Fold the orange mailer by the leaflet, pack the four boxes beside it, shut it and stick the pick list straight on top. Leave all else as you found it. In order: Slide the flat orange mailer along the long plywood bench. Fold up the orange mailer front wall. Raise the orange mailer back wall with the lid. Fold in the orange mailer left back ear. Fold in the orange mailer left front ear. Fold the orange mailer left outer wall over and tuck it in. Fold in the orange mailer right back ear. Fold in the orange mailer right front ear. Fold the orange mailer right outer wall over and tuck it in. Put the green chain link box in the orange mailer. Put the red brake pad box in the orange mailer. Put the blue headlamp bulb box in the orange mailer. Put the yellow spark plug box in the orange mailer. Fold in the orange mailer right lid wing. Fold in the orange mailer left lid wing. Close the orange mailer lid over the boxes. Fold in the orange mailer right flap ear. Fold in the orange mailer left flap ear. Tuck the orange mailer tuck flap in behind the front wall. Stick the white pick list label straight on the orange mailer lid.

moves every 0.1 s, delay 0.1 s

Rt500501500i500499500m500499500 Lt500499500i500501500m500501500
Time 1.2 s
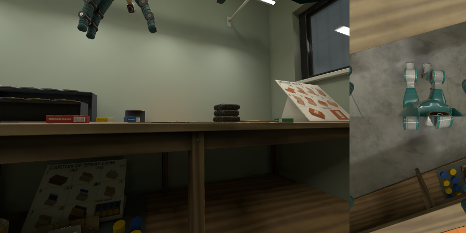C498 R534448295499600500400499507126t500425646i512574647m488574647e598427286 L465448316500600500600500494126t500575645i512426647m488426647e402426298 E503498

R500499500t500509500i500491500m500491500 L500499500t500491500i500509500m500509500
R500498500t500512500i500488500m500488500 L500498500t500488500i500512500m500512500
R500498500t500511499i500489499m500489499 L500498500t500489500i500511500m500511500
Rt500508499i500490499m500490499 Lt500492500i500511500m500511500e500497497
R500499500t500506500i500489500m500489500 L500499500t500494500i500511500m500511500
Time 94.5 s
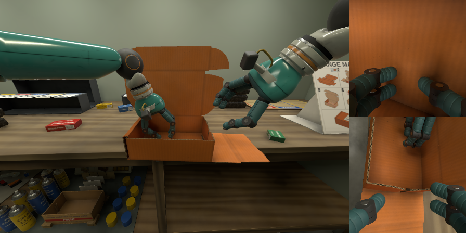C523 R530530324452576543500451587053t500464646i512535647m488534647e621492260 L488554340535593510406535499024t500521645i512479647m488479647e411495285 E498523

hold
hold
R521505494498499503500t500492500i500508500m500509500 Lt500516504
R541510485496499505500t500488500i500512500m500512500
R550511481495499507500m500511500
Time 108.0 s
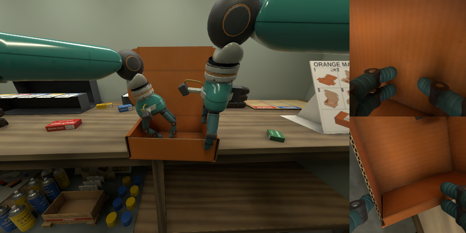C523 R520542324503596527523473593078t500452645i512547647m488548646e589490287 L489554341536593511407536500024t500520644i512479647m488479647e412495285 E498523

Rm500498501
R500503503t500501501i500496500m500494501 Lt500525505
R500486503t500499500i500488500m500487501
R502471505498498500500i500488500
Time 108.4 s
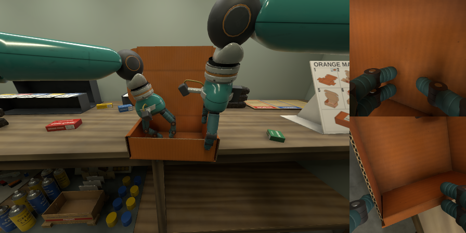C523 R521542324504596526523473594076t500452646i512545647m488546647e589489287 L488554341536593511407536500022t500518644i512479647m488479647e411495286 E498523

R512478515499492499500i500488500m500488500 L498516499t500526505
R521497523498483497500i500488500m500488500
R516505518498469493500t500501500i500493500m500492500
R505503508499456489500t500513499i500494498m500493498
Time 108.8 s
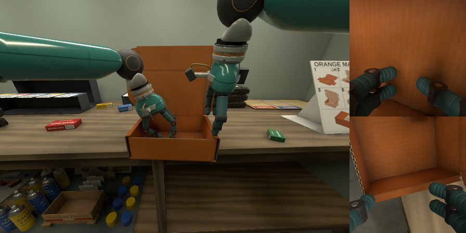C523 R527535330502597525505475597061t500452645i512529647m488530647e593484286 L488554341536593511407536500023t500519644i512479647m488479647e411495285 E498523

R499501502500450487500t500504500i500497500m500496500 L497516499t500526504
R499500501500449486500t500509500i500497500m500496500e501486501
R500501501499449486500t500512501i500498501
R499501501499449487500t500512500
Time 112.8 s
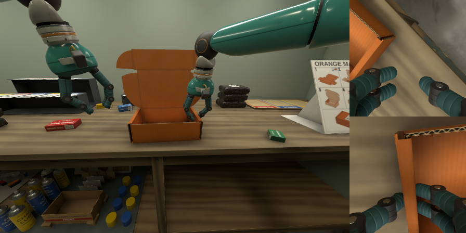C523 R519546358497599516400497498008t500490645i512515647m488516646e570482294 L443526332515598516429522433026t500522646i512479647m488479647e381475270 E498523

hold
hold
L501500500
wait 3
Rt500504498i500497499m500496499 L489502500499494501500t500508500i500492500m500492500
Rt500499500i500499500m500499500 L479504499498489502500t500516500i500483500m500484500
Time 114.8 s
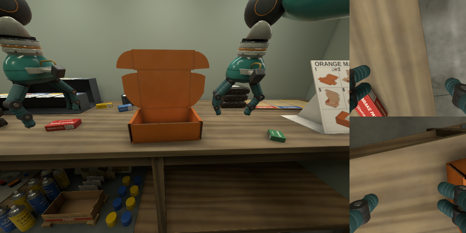C523 R547533334501599515402498517071t500455646i512544647m488544647e605473279 L408532332494600507482506402089t500554645i512448646m488447647e374472263 E498523

R539502464499511500500 L475503500498486503500
R540503464499511500500 L476504499498487503500
R539504464499511499500 L476505500498487503500
R539504464499512499500 L475505500498487503500
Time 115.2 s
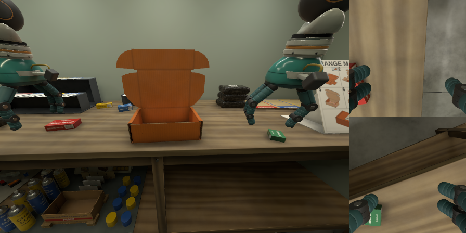C523 R564534318504599514406499534071t500455646i512544647m488544647e620469264 L397533332490599503502503400089t500554645i512448646m488447647e373473262 E498523

R539503465499512500500 L475505500498487503500
R539503464498511500500 L477504500498488503500
R539503464498511499500 L486503500499492502500
R536503467499510499500
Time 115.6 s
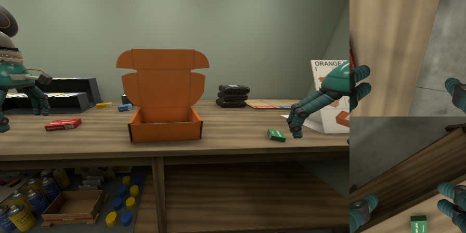C523 R581535302507599512413500550071t500455646i512544647m488544647e630461245 L388535332486599498519500402089t500554645i512448646m488447647e373473262 E498523

R522502479499506500500 L500500500500500500500
hold
hold
R500500501
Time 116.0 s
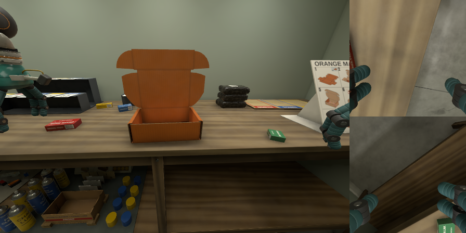C523 R587535296507599511416500554071t500455646i512544647m488544647e632457238 L388535332486599498519500402089t500554645i512448646m488447647e373473262 E498523

hold
hold
hold
R501499499 L500499500
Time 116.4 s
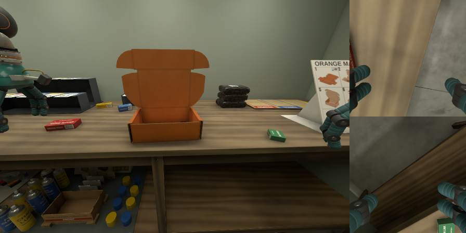C523 R587535296507599511416500554071t500455646i512544647m488544647e632457238 L388535332486599498519501402089t500554645i512448646m488447647e373473262 E498523

hold
hold
hold
hold
B505499501
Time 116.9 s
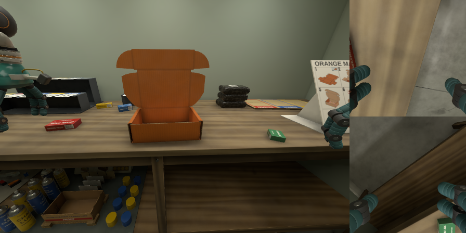C523 R587535296507599511416500554071t500455646i512544647m488544647e632457237 L388535332486599498519501402089t500554645i512448646m488447647e373473262 E498523

B518498502
B533497503
B546495505
L500503504 B553494506
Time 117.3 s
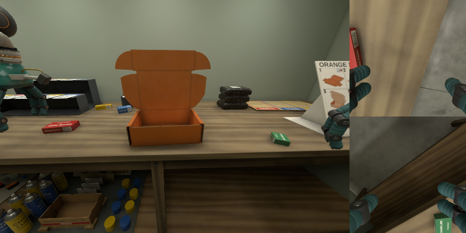C523 R587535296507599512416500554071t500455646i512544647m488544647e632457241 L388535332486599498519501402089t500554645i512448646m488447647e373473265 E498523

B555494506
B552494505
B544495505
B531497504
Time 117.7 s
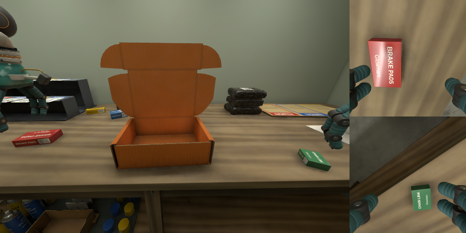C523 R587535296507599511416500554071t500455646i512544647m488544647e632457239 L388535332486599498519500402089t500554645i512448646m488447647e373473263 E498523

B516498502
hold
hold
hold
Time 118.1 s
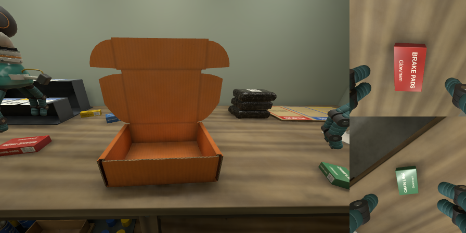C523 R587535296507599511416500554071t500455646i512544647m488544647e632457237 L388535332486599498519500402089t500554645i512447646m488447647e373473262 E498523

hold
hold
hold
hold
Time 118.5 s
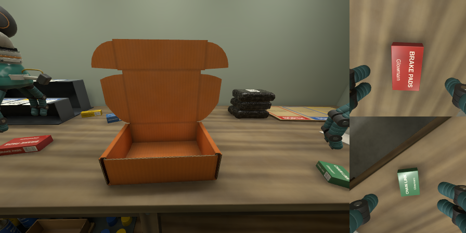C523 R587535296507599511416500554071t500455646i512544647m488544647e632457237 L388535332486599498519500402089t500554645i512447646m488447647e373473262 E498523

hold
hold
R502512505500498500500t500505500i500495500m500495500 L494512499t500492500i500505500m500504499
R504523508500497500500 L488523498
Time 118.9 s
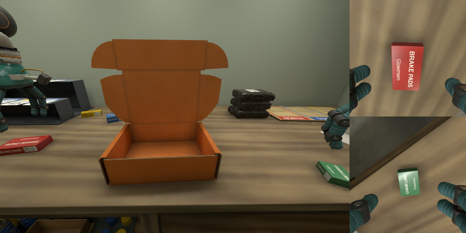C523 R587535296507599511416500554071t500455646i512544647m488544647e632458238 L388535332486599498519501402089t500554645i512448646m488447647e373474261 E498523

R505527509500497500500t500505500i500495500m500495500 L487528498t500494500i500506500m500505500
R504526508501497500500t500505500i500495500m500495500 L488525499t500499500i500505500m500506500
R503524506t500505500i500495500m500495500 L491524499500500500500i500505500m500506500
R502522504500499500500t500505500i500495500m500495500 L494523499t500499500i500505500m500505500
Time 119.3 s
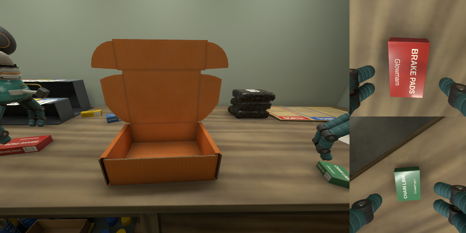C523 R589546300507599512413500550060t500461646i512538647m488538647e632462241 L383546331486599498519500402076t500547645i512454646m488453646e372478260 E498523

R501520503500499500500t500505500i500495500m500495500 L496521499t500498500i500505500m500505500
R501518501t500505500i500495500m500495500 L498519500t500497500i500505500m500505500
R500511500t500505500i500494500m500494500 L500511500t500496500i500505500m500505500
Rt500505500i500494500m500494500 Lt500495500i500505500m500505500
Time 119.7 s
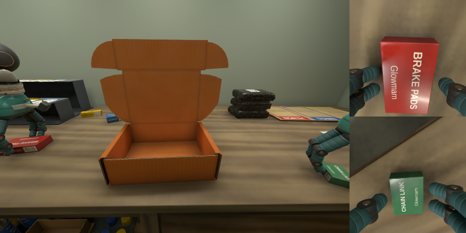C523 R590555301507599511413500549046t500468646i512532647m488532647e631468243 L381556331486599497519500402068t500545645i512460646m488460646e373482261 E498523

Rt500505500i500494500m500494500 Lt500495500i500505500m500505500
Rt500505500i500494500m500494500 Lt500495500i500505500m500505500
Rt500501500i500494500m500494500 Lt500495500i500505500m500505500
Rt500506498i500495498m500495498 Lt500495500i500499500m500505500
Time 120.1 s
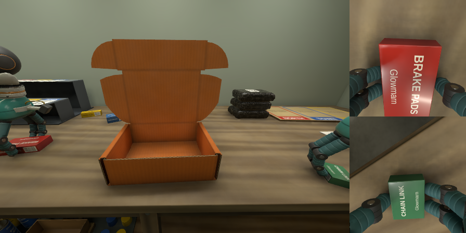C523 R590556301507599512413500549037t500472646i512526647m488526647e631468243 L381556331486599498519500402057t500539645i512465647m488465646e373482261 E498523

Rt500516495i500489496m500489496 Li500503500m500503500
Rt500526490i500483494m500483494 Lt500486497i500511498m500510498
Rt500527489i500481493m500481493 Lt500477494i500519496m500518496
R500497499m500480493 L500497500t500474493i500521495m500521495
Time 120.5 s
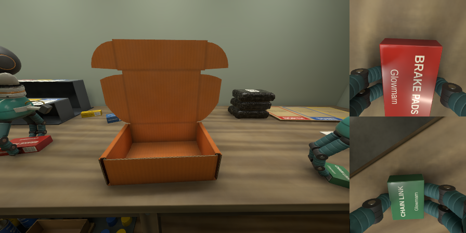C523 R590556301507599512413500549034t500474645i512525646m488525646e631468243 L381556331486599498519500402053t500537645i512466646m488467646e373482261 E498523

R498482495i500480494 L505483501t500473493i500522495m500522495
R494466490 L511467503
R490458489500499500500 L517460501500504500500
R485457492500497500500 L521464498499509500500e500482502
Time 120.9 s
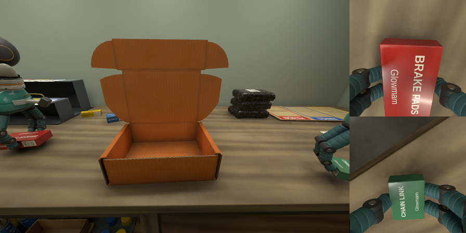C523 R588546298507599512413500549034t500474645i512525646m488525646e632461240 L384546331486599498518501402052t500536645i512467646m488467646e373478261 E498523

R476459497500495500500 L522474495499513500500
R468462502499493499500 L521485493500516500500
R462465505499492499500 L521493492500518499500
R459468507500492500500e485503534 L520495491500518499500
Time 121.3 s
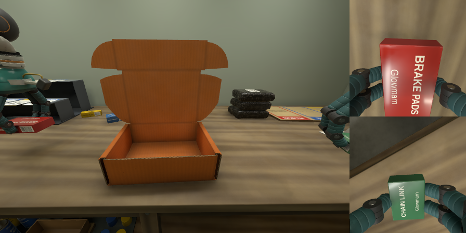C523 R576528298506599513409501541034t500474645i512525647m488525646e629460246 L394537329486599501497500400052t500536645i512467646m488467646e371473260 E498523

R455475508500491500500 L519496491499518500500
R451482509500491500500 L519496491499518500500
R449491509500491501500 L520497491500518500500
R448497509500491501500 L519497491500518500500
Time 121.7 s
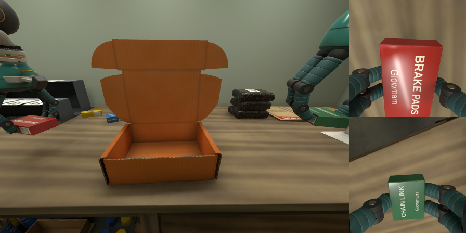C523 R556518301504599513404500529034t500474645i512525647m488525646e619463265 L402535325487599504470500405052t500536645i512467646m488467646e370472258 E498523

R447500509500491500500 L519496491500518500500
R447501509500491500500 L519496491500518499500
R447503509500492500500e456506534 L519496491499517499500
R448507509500492500500e455505529 L520497491499517500500
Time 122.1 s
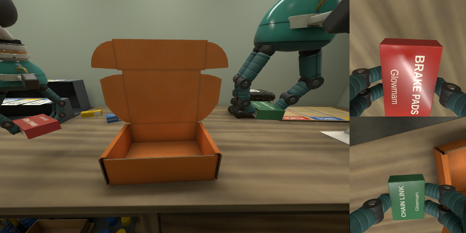C523 R532518306503599513401501515034t500474645i512525647m488525646e600468282 L410534321488599508445500416052t500536645i512467646m488467646e370472258 E498523

R449512509500491501500 L520497491500518500500
R450518508500491501500 L519497491500518500500
R452521508501491501500 L519496491500518499500
R456521507501491501500 L520496491499518499500
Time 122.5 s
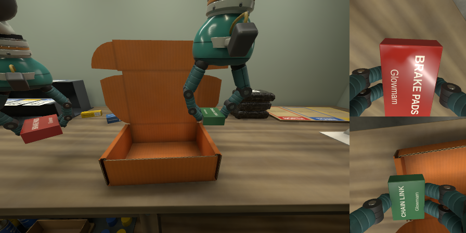C523 R510525310501599513400501502034t500474645i512525647m488525646e581473292 L419533317491599511425500434052t500536645i512467646m488467646e371472258 E498523

R473513504 L520497491499518500500
R492504501 L519497491500518500500
R500500500 L520496491500518500500e502496504
L520496491500518500500
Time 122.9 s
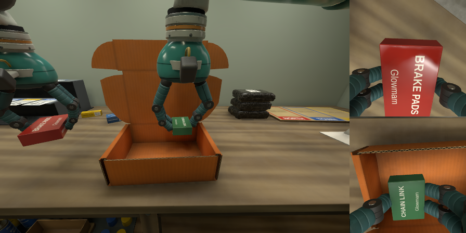C523 R501529312500599514400500496034t500474645i512525647m488525646e574475294 L427531312494599513409500458052t500536645i512467646m488467646e372471260 E498523

L519497491500518500500
L519496492500518499500
L519496491500518500500
L518496492500516500500
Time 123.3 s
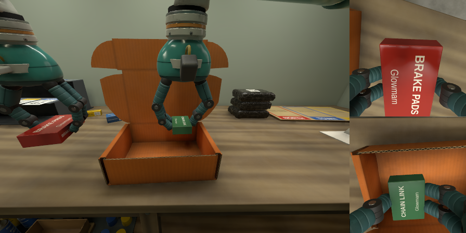C523 R501529312499599514400500496034t500474645i512525647m488525646e575475294 L436530309498599514401500484052t500536645i512467646m488467646e373471262 E498523

L511498495499510500500
hold
L500500500
hold
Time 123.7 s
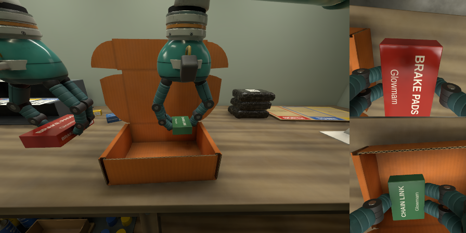C523 R501529312499599514400500496034t500474645i512525647m488525646e575475294 L440529307500599514400500496052t500536645i512467646m488467646e374471263 E498523

R500502501
R501513509
R501525516500499500500
R501532513
